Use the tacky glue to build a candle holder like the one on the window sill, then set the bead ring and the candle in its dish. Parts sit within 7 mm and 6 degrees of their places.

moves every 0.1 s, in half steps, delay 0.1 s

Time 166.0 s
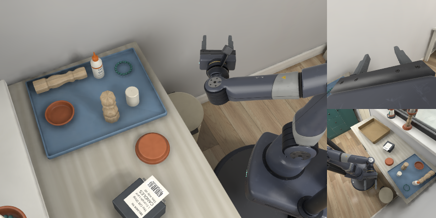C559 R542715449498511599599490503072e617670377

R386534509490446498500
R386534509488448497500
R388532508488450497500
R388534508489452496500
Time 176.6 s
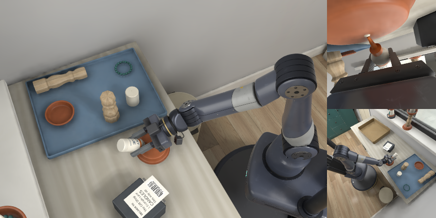C559 R476755363414536463540500408041e587676380

hold
R501500502
hold
hold
hold
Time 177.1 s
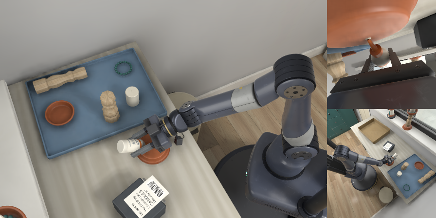C559 R476756363414536463540500408041e587677380

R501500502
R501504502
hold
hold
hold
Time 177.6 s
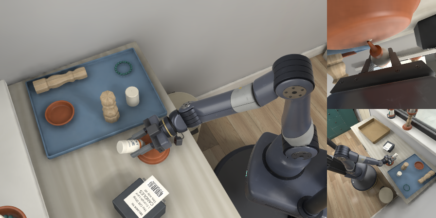C559 R476757364415536463540500408040e586677380

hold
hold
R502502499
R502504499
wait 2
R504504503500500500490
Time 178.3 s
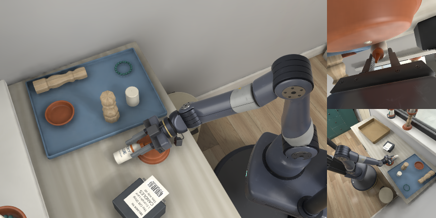C559 R476757363414536463540500408032e586677380

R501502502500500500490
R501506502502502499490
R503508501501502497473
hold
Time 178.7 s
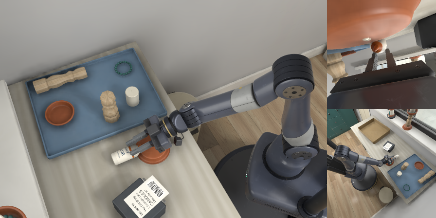C559 R476756363414534463539500408023e586677380

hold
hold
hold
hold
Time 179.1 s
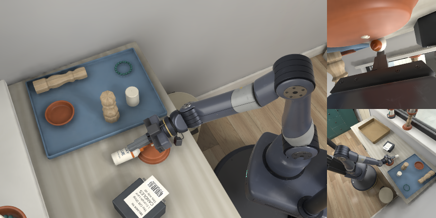C559 R476756363413534463539500408000e586677380

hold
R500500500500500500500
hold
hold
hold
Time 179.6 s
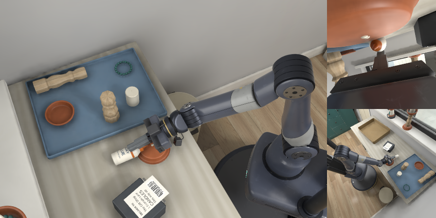C559 R475755363413533463539500408000e586677380

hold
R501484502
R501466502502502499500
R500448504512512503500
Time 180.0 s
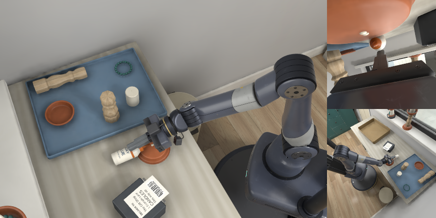C559 R475752363413534464538500408000e589676379

R499446507524522504540
R500466509525524497540
R502492508523522489540
R504506503517516485540
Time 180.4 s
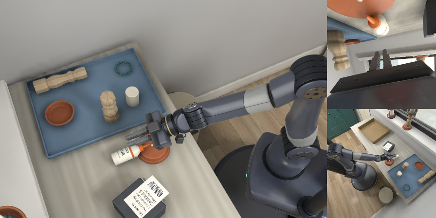C559 R475745365410540485523517404020e597673376

R502504504512512488540
R498498510511512490535
R502500508510512488500
R504504505510510480500
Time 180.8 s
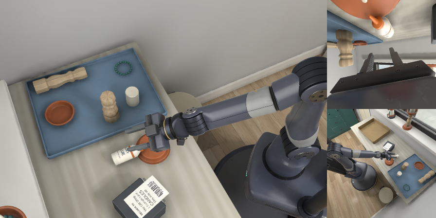C559 R475746366413549498516523404056e598673374

R505508502510508471500
R507510501508506465500
R508508503505506464500
R509506500502502463500
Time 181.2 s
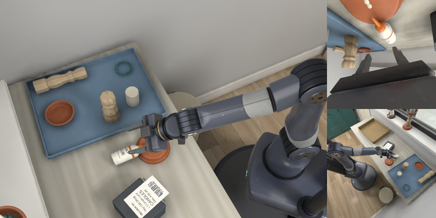C559 R477748366427568505517525405064e596673373

R508506498497498462500
R509506500492492461500
R510506497488488461500
R509506496484484463500
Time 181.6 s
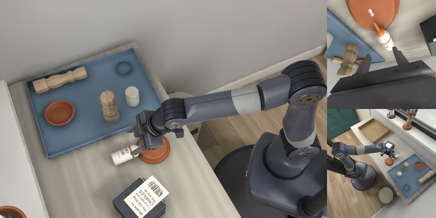C559 R478749365450587498528514405064e589676374

R509504496481480465500
R508500498488486479500
R504498500495496494500
hold
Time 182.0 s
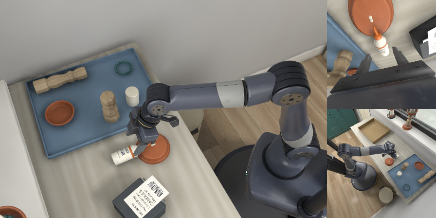C559 R480749365466593486538500408064e583678376

hold
hold
R499516498500498500500
R498534496500496500500
R493548495500496500500
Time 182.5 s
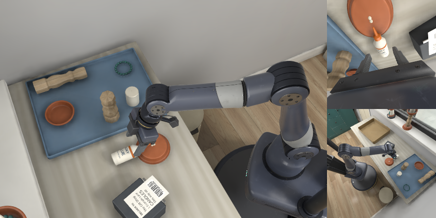C559 R479753364466593485539500408064e581679376

R488550494501496502500
R486552494
R486544494
R489530496
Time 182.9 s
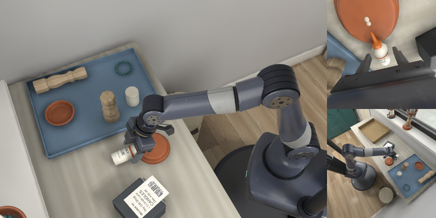C559 R476764362466593485541500409064e576682375

R495520498
R497508499
hold
hold
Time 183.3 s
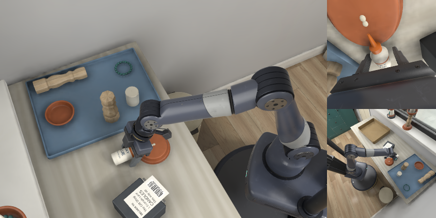C559 R475767362466593485541500409064e574683375

R503498501500500500460
R503498501500500500460
R503498501500500500460
R501498502500500500460
R501498502500500500460
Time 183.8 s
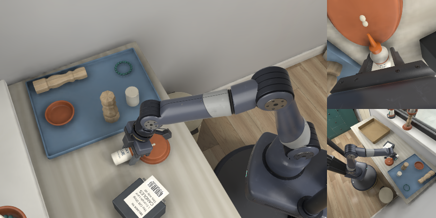C559 R475767362466593485541500409042e574683375

R503498501500500500490
R503498501500500500490
R501498502500500500490
hold
hold
R503498501
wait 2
R503478501
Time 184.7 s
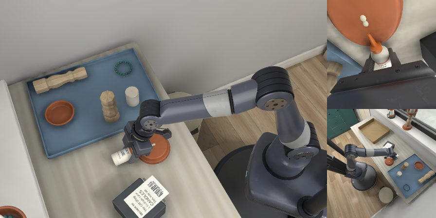C559 R475767362466593485541500409040e574683375

R501454502
R494426510499502503500
R486408522496502506500
R477404540496504511500
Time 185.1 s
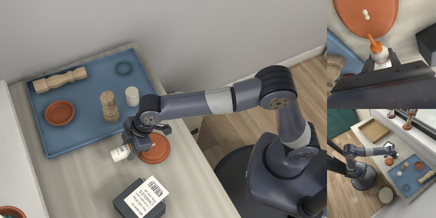C559 R474755363465593485540500408040e577681376

R464408555494508514500
R457416563492510520500
R454416569491514527500
R452422570491516531500
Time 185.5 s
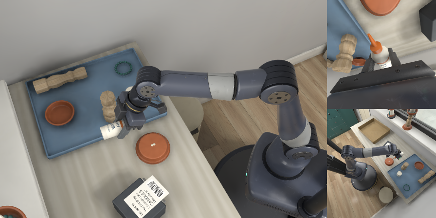C559 R465736375453587483535500406040e577681381

R451428573492516533500
R452444575492516533500
R452462575492516533500
R458490565494514529500
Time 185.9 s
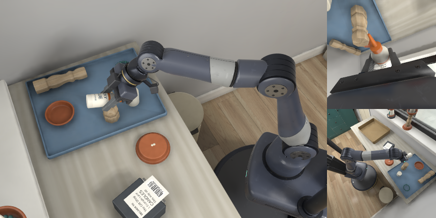C559 R454722391432571484523500403040e577682386

R466508554494512525500
R477514540497510517500
R487512524499506512500
R496504511
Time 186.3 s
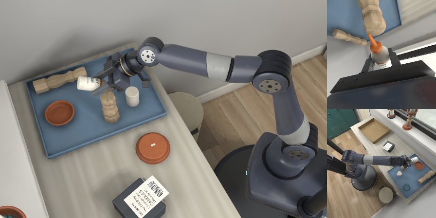C559 R447724402420559488515500401040e575683389

hold
hold
hold
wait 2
R503496496
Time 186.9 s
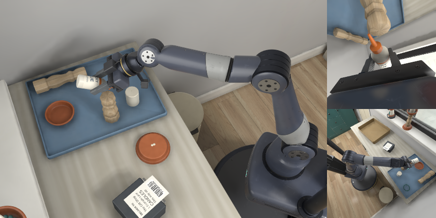C559 R446725403419558488515500401040e575683389

hold
hold
hold
R496496497499500507500
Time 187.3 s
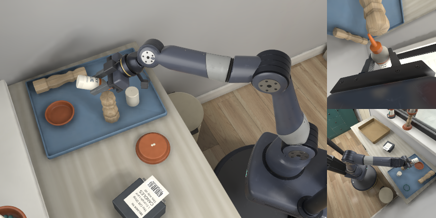C559 R446724402419558488515500401040e576683389

R489492492498500514500
R480488487497500521500
R474486484495500527500
R475488485495500527500
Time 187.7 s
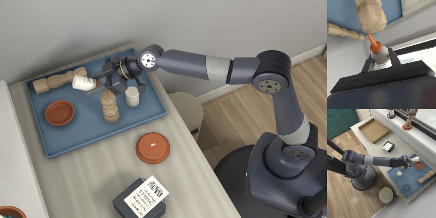C559 R442723399412545486515500401040e575683388

R481492489498502523500
R488502493499502516500
R494512496499500507500
R499514498499500503500
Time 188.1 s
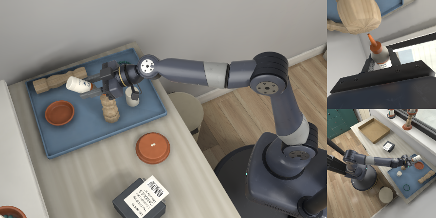C559 R438723397407534487514500401040e573684388

R503510501
R503506501
hold
hold
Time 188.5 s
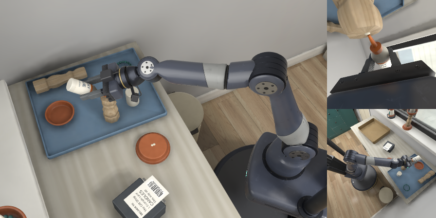C559 R438725397407533487514500401040e573684388

hold
hold
R503484501
R502470504493502499500
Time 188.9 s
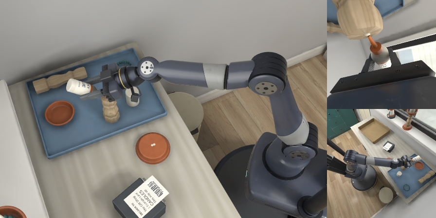C559 R438724397407534487514500401040e573684388

R502476519467512496500
R502502537441524489500
R500516547427532487500
R499522545427532487500
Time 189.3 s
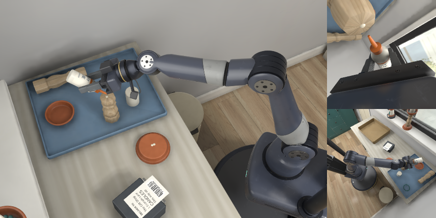C559 R438723404407536488497462407040e573685390

R500522547427534487500
R501520548425536487500
R501520544426534489500
R501520544426536489500
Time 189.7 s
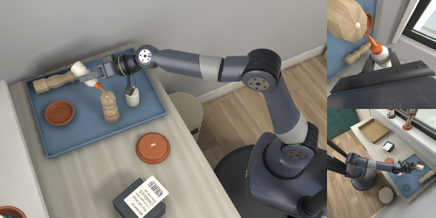C559 R438728414409540491471421446040e570687394

R502522546426538489500
R502522546427538491500
R502522546427538491500
R499522545427540491500
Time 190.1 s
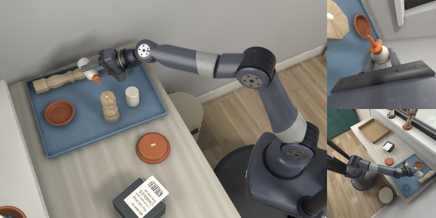C559 R437734424410543494456410506040e567690398

R501520544429540490500
R501522544429540492500
R502520546429542495500
R501524544429542495500
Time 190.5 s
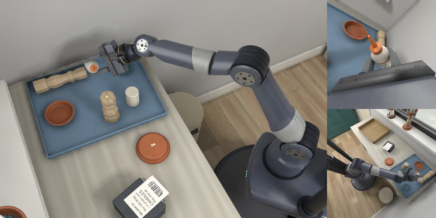C559 R437739434412547497462433564040e565694402

R501522544430544494500
R500524542430544494500
R501526539433542495500
R501532539440540496500
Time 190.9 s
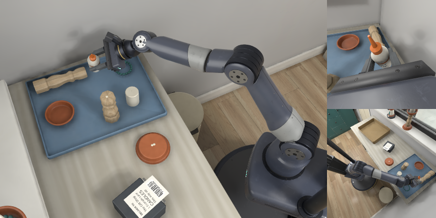C559 R437746443414551499486478597040e562699407

R502540528457530499500
R502544513478516500500
R503538505491506500500
R503524501497502499500
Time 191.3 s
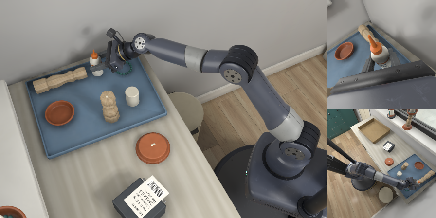C559 R437755448415552501501500600040e560702409

R503510501
R502502499500500500532
hold
hold
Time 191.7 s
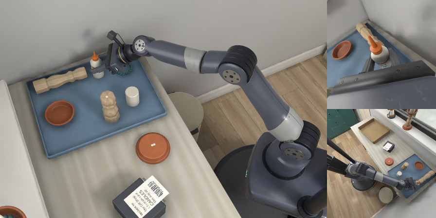C559 R437756448415552501501500600049e559702410

hold
hold
hold
hold
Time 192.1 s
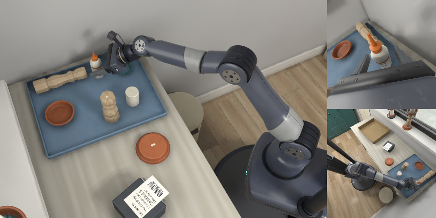C559 R437756448415552501501500600072e559702410

hold
R518488500
R537476498
R560458495
R571446490500498500500
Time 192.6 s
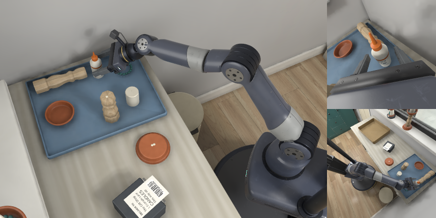C559 R442753447415552501501500600072e565696408

R562430472499494498500
R543424452499490498508
R535424434501486497500
R530432425500486496500
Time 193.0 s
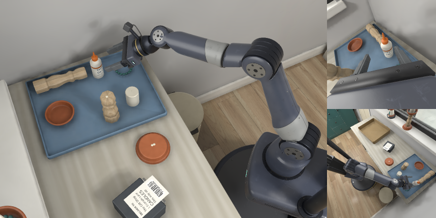C559 R454738440415553496496500600080e577685401

R531442416498486496500
R533452408499486498500
R534468406501486497500
R533486408501486497500
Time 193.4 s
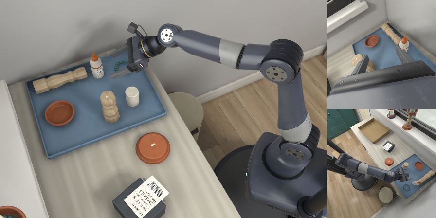C559 R461726421417555488486500599080e587678392

R530506419501488497500
R525522437499490498500
R517522458499492498500
R509512478
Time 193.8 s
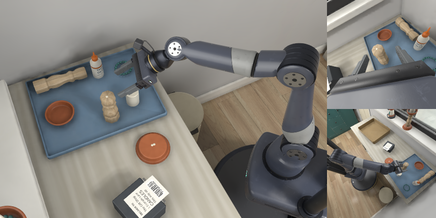C559 R467728404419556481477500597080e592675387

hold
hold
R501500502
hold
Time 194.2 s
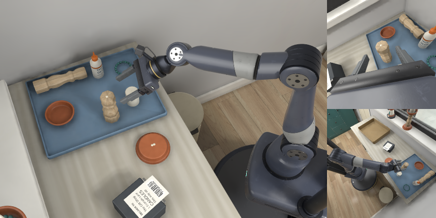C559 R468730402420556480476500597080e592675387

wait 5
R501500502
hold
hold
hold
R493510499
R481526498
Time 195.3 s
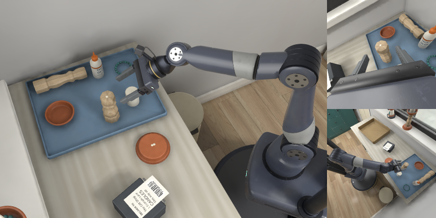C559 R467730403420556480476500597080e591676387

R465540497
R454544493500500500489
R454540491
R460530491
